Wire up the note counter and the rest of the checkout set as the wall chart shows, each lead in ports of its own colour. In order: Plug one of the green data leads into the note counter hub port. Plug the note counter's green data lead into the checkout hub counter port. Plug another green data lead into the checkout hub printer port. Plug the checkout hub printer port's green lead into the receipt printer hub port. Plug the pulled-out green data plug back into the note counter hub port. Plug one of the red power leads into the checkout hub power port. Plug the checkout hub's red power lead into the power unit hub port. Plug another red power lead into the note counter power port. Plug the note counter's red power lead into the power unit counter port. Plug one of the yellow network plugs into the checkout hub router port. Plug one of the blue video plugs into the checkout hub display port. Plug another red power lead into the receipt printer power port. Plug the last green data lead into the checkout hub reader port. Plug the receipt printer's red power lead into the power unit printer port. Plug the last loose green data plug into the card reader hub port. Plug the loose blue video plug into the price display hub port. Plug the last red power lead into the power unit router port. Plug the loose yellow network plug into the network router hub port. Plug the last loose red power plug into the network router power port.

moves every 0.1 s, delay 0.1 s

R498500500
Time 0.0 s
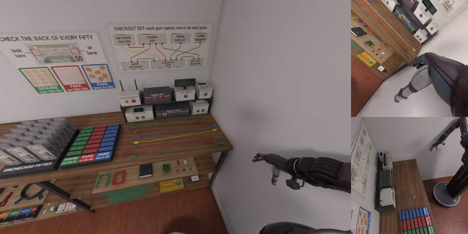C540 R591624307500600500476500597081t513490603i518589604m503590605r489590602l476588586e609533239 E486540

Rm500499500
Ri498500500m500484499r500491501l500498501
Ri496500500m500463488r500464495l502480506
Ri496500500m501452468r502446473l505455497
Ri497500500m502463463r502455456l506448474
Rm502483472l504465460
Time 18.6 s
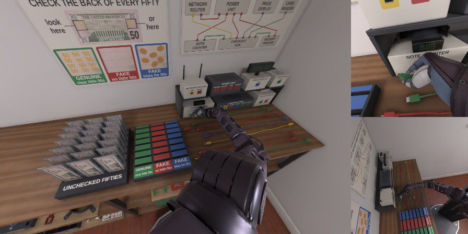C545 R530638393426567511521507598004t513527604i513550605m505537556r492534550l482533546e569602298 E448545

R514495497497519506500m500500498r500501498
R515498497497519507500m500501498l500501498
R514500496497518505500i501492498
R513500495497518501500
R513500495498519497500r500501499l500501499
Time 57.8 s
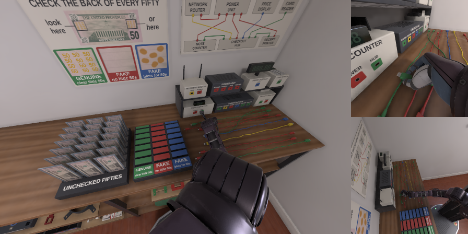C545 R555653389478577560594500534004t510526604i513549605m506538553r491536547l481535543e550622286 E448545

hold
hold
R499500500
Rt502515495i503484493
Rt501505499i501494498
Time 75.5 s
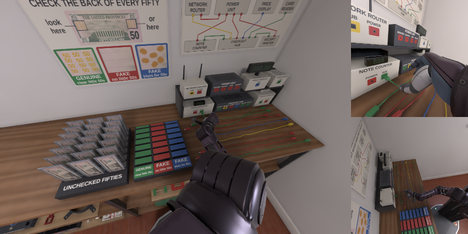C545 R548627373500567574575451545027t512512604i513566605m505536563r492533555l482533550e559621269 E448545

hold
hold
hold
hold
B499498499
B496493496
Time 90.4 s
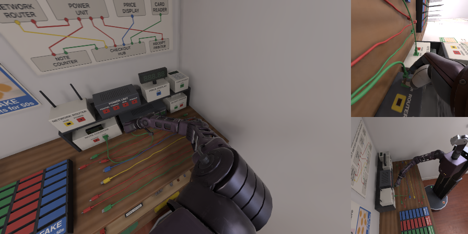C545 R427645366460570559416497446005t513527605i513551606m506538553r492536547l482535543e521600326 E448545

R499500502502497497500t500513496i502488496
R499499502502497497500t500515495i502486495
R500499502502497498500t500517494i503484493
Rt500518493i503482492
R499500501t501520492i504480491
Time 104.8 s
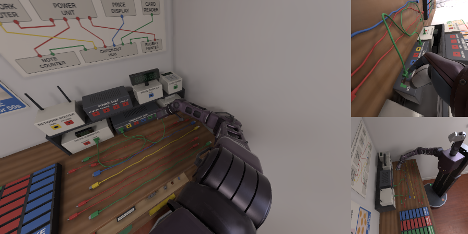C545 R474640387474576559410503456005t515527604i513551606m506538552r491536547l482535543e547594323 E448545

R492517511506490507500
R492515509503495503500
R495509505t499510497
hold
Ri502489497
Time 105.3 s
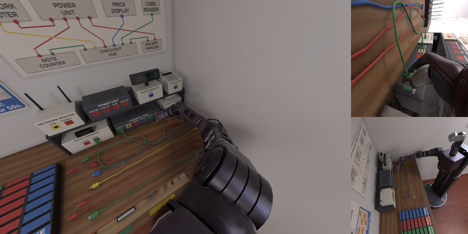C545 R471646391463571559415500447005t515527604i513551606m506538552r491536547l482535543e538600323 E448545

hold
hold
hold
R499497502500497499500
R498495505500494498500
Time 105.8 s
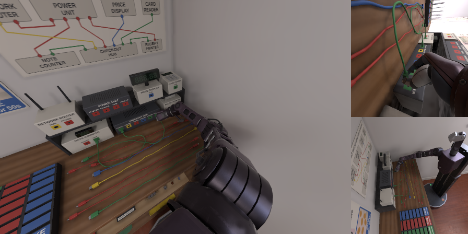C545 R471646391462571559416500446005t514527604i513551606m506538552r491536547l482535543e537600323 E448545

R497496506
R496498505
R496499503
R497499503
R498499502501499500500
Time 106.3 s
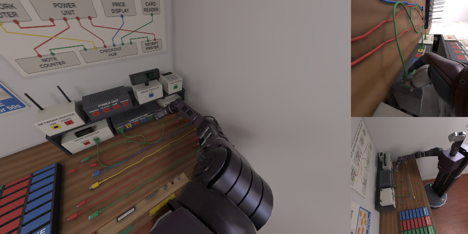C545 R469645394461572557418501443005t514527604i513551606m506538552r491536547l482535543e532598326 E448545

R499499502501499499500
R499499501501499499500
R499499502501499499500t499510497i502488496
R500500502501499499500t499512496i502485495
R500500502501499499500t499514495i502483493
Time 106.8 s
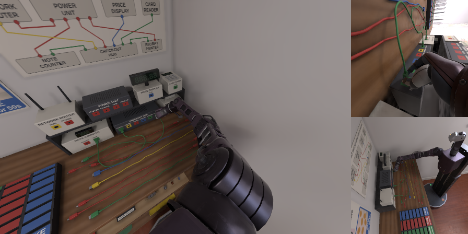C545 R469645395461572558419503441004t514528604i514551606m506538552r491536547l482535543e530597327 E448545

Rt500516494i502482492
Rt501518493i504480491
Rt501520492i504478491
hold
Rt502524490i505475489m500499501
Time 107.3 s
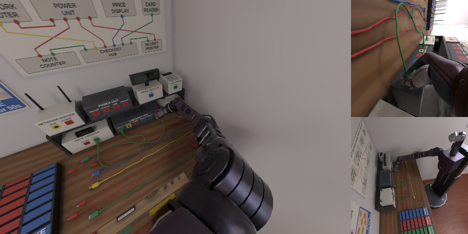C545 R469645395461572558420504440004t513528604i514551606m506538552r491536547l482535543e530597327 E448545

R499500502t503531484i506467481
R498500503t503532483i506466480
R498500504t504532483i507466480
R498500505
R498500507
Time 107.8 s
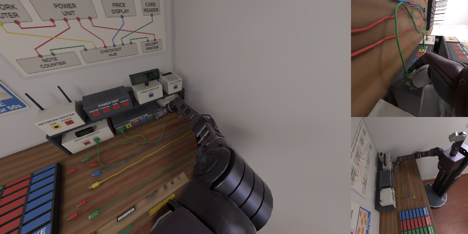C545 R469645396460572557420504440002t514529604i514551606m506537553r491536547l482535543e528597328 E448545

R497500508
R497501508
hold
R498500507
hold
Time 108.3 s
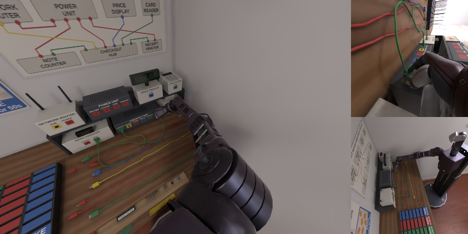C545 R468645398460572557420504440002t515530603i513552606m506537553r491536547l482535543e525596329 E448545

Rt501530484i507464479
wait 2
R499500503
R499500501
hold
R498500502
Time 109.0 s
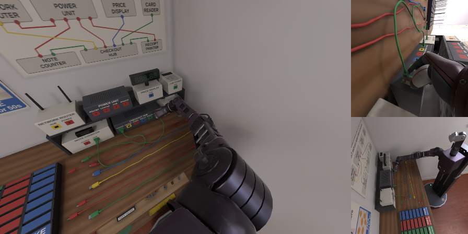C545 R468645397460572557420504440002t514530603i513552606m506537553r491536547l482535543e527597328 E448545

R498499504
R497499505
R497500506
R496501505
hold
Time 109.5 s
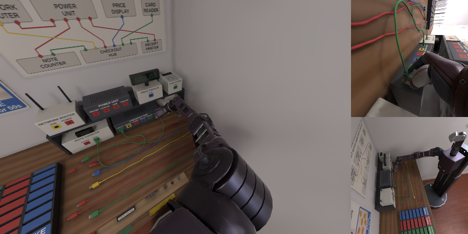C545 R468645398460572557420504440002t514530603i513552606m506537553r491536547l482535543e525596329 E448545

R496500504
R497499504
hold
hold
R499499502t500523490i505471486
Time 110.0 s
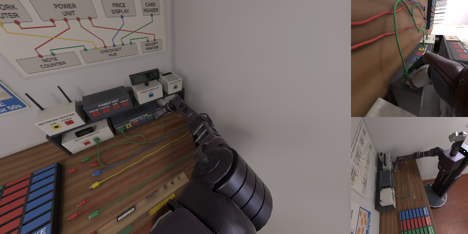C545 R468645398460572557420504440002t515530603i513552606m506537553r491536547l482535543e525596329 E448545

R500499500t499508498i501489497
R501499499t500499500i500501500
R501499498t500497500i500503500
R501499498500500500500t500495499i500505499
R502498497t499491500i500507499m500500502r500499503l500498502
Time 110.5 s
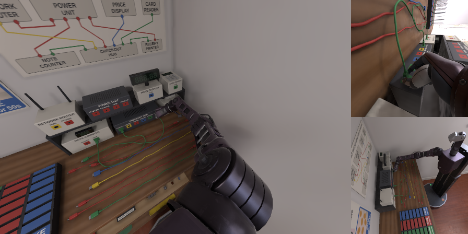C545 R468645396461572557420504440007t514527604i513555606m506537553r491536547l482535543e528597327 E448545

R505491492499501500500m500500505l500499502
R508484486497502501500t499495501i500503500m499500506r500498506l500499504
R509481482492504503500i499500500m499500505r500500504l500499502
R507482481486506506500m499500504r500499503l501498503
R505484481484507507500i500499500m500500502r500500502l501499503
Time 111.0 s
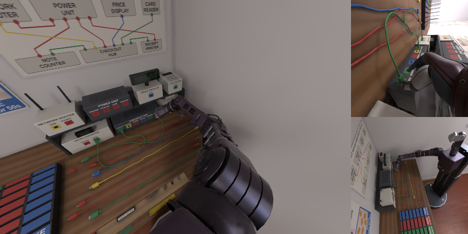C545 R472638390461576552417494445017t513519604i512560605m505537560r492535553l482533547e539596325 E448545

R503486481483508507500m500500502l501500503e520495496
R502487479483508506500r500500502l500500502e519495495
R501487477483507506500i500499500e518497494
R500488477483508507500m500500501e517499493
R499490476483508507500
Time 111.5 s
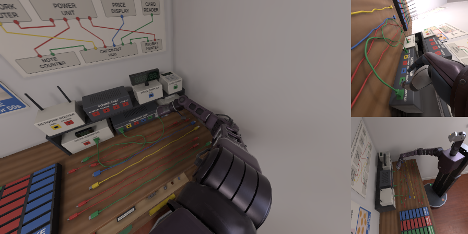C545 R473632379457584533412470463016t513519604i513560606m505537562r492534555l482533550e550594322 E448545

R498490476483508507500r500500501
R498490475484508506500
R497491475484508504500
R496491474483508503500
R496491474482508502500
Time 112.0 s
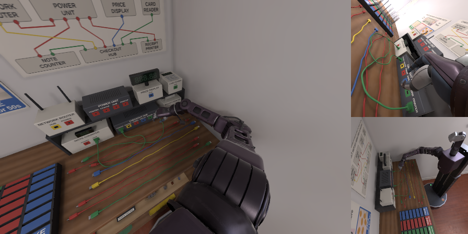C545 R471627365453587514412454489016t513519604i513560606m505537562r492534556l482532550e558592318 E448545

R496491473482508501500e515485499
R496492472482508500500e515481500
R495491472482509501500e514480500
R496491474484508501500
R496492476486507500500
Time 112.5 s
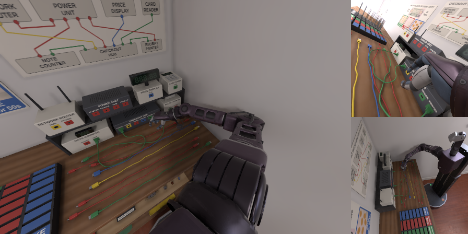C545 R469622351452588493413454517016t513519604i513560606m505537562r492534556l482532550e566583318 E448545

R497495484491504500500
hold
hold
hold
R499500499500500500500
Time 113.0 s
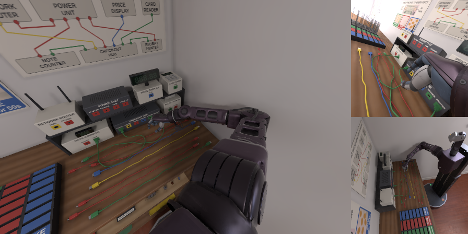C545 R469621347452587488414455524016t513519604i513560606m505537562r492534556l482532550e567579318 E448545

B500501501
B503508511
B508519528
B512530544
B513535551
B512533547
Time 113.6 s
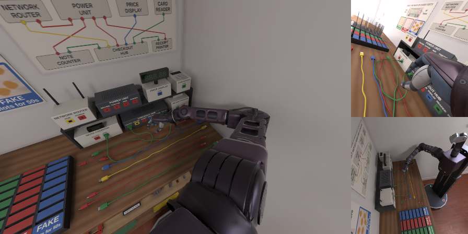C545 R468621346452587488414455524016t513519604i513560606m505537562r492534556l482532550e562579318 E448545

B508523533
R505500501
hold
hold
hold
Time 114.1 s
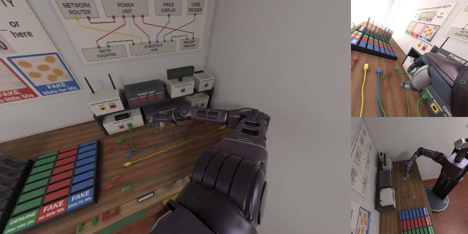C545 R469621347452587488414455524016t513519604i513560606m505537562r492534556l482532550e567580318 E448545

hold
hold
hold
hold
hold
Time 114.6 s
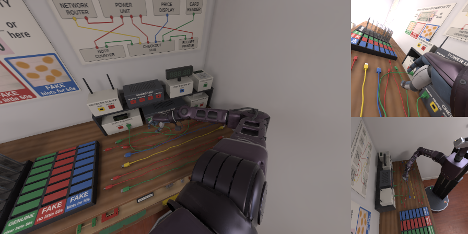C545 R469621347452587488414455524016t513519604i513560606m505537562r492534556l482532550e567579318 E448545

hold
R497500500499500500500
R489503504495503499500
R479506509491506498500
R471509514488508496500e472508517
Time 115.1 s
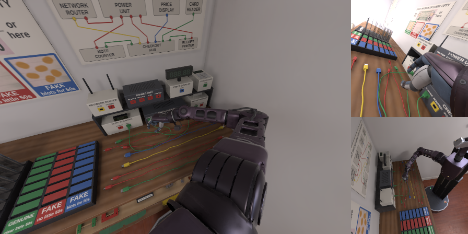C545 R466622348452586485414457529016t513519604i513560606m505537562r492534556l482532550e563579322 E448545

R466510516486509496500e466519514
R462510515485510496500e463523511
R460510512485510496500
R459510509486511496500
R457509507486513496500
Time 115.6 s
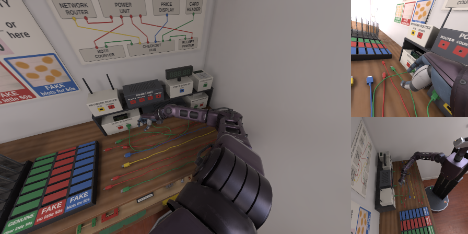C545 R448628355454584470418474551016t513519604i513560606m505537562r492534556l482532550e544590327 E448545

R456508503488515497500
R455508499489516498500
R456512496490516498500
R459518494490516498500
R469526495491515498500
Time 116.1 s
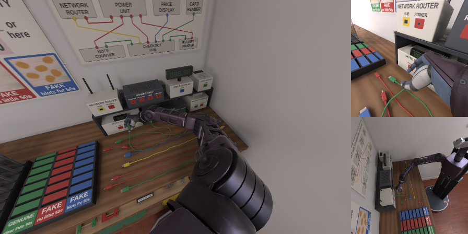C545 R426633356450579465434491574016t513519604i513560606m505537562r492534556l482532550e523598327 E448545

R481531496492513498500
R492529497495508499500
R498522498
R500513499500501500500
hold
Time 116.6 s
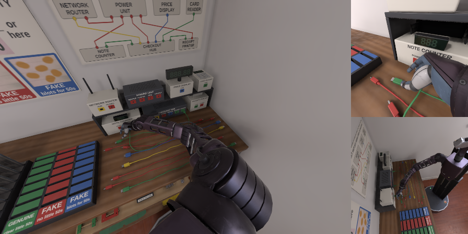C545 R418646355446576465445500584016t513519604i513560606m505537562r492534556l482532550e515604322 E448545

hold
hold
R494503494500502500500
R488508490500504500500
R486513487500504500500
